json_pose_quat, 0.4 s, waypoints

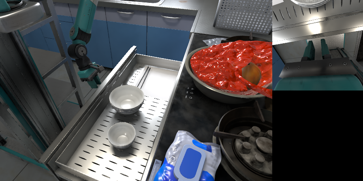R 402 49 661, 31 0 -95, 0 -100 0, 22. Camera 859 -506 1229, -29 68 -67, 93 36 -3
{"arm": {"position": [0.402, 0.049, 0.661], "rotation": [0.002, 0.988, -0.002, 0.156], "gripper": 0.022}}

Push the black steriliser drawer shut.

{"arm": {"position": [0.409, 0.049, 0.661], "rotation": [0.001, 0.987, -0.001, 0.159]}}
